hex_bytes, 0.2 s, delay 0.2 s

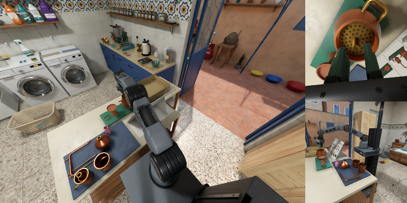R -241 593 686, 1 99 17, 100 0 -5, 27. Base. Camera 1613, 0 72 70, 100 0 0

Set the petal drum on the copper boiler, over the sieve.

5B78127C780E7C67B6A34800800800
